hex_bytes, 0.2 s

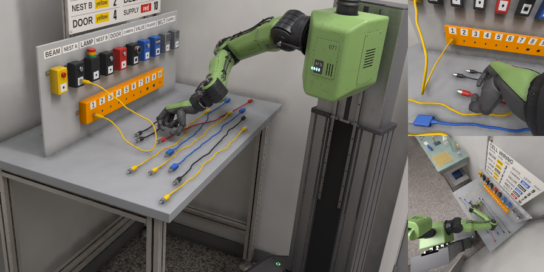R -88 654 1504, -33 89 -32, -79 -7 60, 11, tips 17 28 107, 17 66 108, 6 43 74, -10 40 66. Base. Camera 676, 2 40 92, 100 -6 0

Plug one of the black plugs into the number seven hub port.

8127FF81B8198097EEE28800800800800800800800800800800800800800800800
